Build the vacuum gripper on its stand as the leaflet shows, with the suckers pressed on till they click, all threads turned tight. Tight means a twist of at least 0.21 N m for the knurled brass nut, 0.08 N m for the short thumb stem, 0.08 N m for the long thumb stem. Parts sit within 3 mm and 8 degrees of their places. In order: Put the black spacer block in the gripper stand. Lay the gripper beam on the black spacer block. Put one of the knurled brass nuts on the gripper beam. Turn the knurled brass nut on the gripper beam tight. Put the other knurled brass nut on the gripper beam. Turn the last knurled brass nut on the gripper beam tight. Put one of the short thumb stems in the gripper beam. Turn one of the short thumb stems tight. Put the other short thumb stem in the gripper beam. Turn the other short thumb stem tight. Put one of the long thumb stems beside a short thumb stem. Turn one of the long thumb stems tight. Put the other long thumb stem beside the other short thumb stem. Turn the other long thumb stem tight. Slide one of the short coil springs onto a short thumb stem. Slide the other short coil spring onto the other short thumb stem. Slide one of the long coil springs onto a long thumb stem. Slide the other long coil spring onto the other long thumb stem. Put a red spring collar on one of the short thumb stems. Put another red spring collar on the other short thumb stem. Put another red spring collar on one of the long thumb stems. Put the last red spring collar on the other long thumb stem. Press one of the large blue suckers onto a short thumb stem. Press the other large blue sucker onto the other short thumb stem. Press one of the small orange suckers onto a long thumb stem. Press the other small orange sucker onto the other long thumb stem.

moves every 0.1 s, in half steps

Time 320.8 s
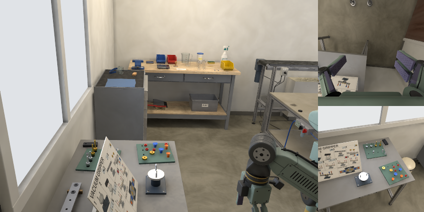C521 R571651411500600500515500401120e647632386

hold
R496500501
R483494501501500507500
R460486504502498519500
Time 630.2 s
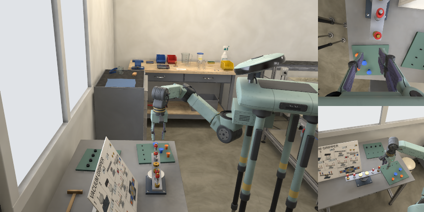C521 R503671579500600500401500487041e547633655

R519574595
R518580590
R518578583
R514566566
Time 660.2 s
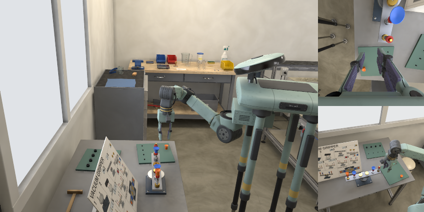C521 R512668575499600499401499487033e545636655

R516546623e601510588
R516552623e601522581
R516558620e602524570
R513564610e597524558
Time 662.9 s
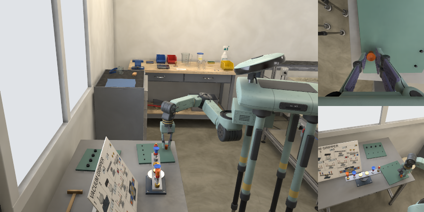C521 R517705617500600500401500487022e580654681

hold
hold
hold
hold
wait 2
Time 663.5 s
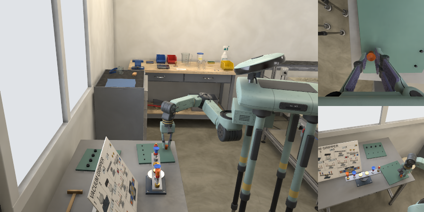C521 R517705617500600500401500487021e580654681

R500488500
R499472498
R496448488
R491428469
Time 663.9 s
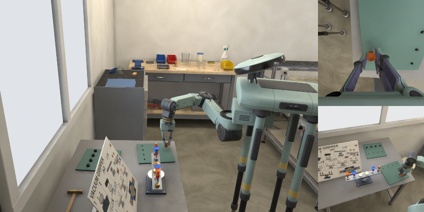C521 R517701617500600500401500487021e579651681

R482412445
R477410423
R472412407
R470418401
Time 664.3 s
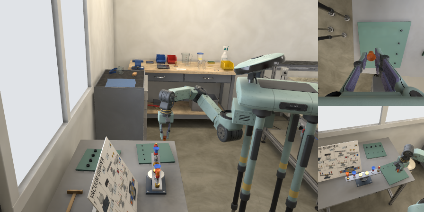C521 R512680601500600500401500487021e566638672

R467426398
R466428394
R468434393
R470442398e433470416
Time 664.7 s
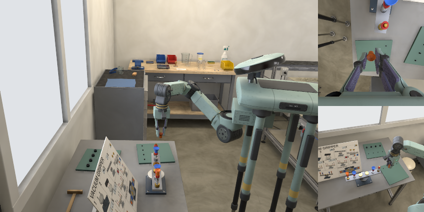C521 R506665580500600500401501487021e551626655

R473456412e434494424
R477470429e447498437
R485488453
R492498471
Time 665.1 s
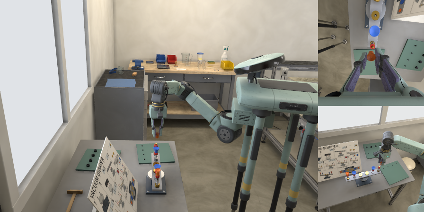C521 R501658565501600500401501487021e540624641

R494504487
hold
R500500500
hold
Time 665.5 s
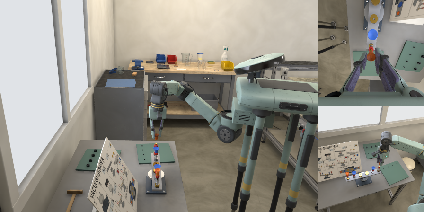C521 R501659563500600500401500487021e539624640

hold
hold
R498516501
R500530503
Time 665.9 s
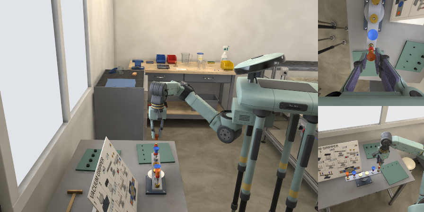C521 R501661563500600500401500487021e539625640

R500536503
R500530500
R500524500
R500520500
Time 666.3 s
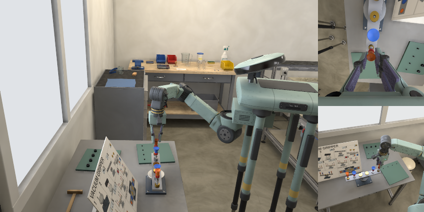C521 R500666563500600500401500487021e539628642

R500512500
R500506500
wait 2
R500508500
R500514500
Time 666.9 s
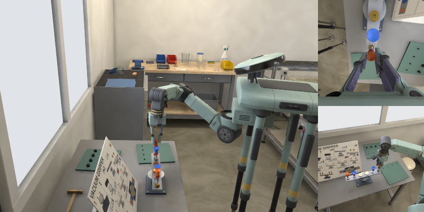C521 R501667563500600500401500487021e539628642

R500518500
R500522500
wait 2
R500520500
hold
R500518500
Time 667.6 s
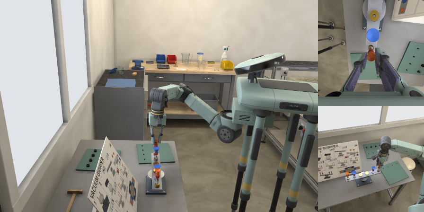C521 R500668563499600499401499487021e538629643

R500506500
R500496500
R500494500
hold
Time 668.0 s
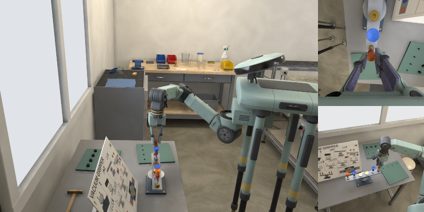C521 R500668563500600500401500487021e538629642

hold
R500494500500500500512
hold
hold
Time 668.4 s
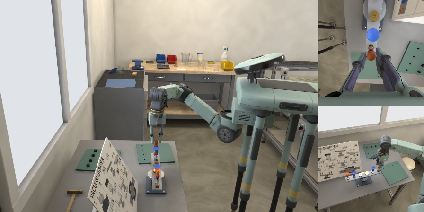C521 R500667563500600500401500487030e539628642

hold
hold
hold
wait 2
R500490500
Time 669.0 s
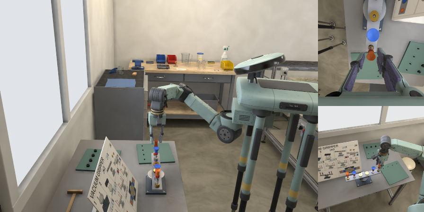C521 R500667563500600500401500487033e538628642

R500478500500500500540
R503464500501500502540
R507458502501500502540
R524460504500500500540
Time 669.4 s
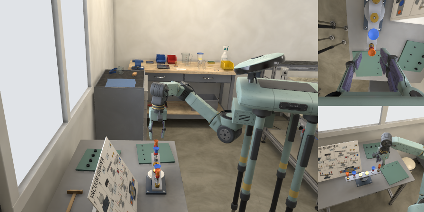C521 R501660563499600500401499487053e540625641

R546466507499500498540
R574474513500500500540
R594482515502500499540
R602490516502500499540
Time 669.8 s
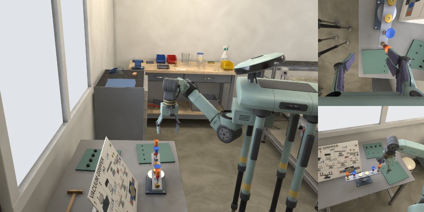C521 R518655566499600500401499487089e546622646

R598498517500500497536
R585506514
R566512512
R541514506
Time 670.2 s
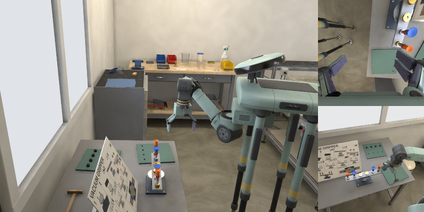C521 R533656569499600500401499487120e552621653

R520514502
R508510501
R503504500500500500500
hold
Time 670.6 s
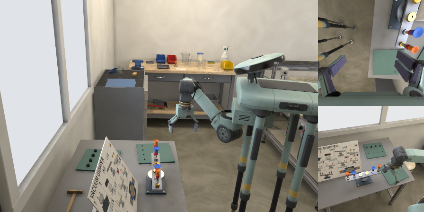C521 R535658569500600500401500487120e553622654

hold
hold
hold
hold
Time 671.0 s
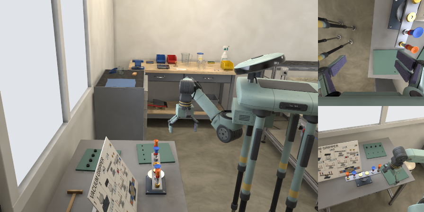C521 R535657569500600500401500487120e553622654

hold
hold
hold
hold
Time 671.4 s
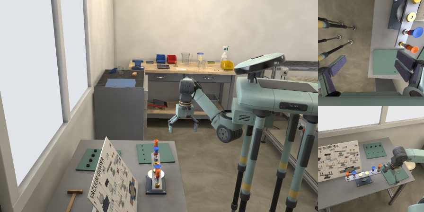C521 R535657569500600500401500487120e553622654

done
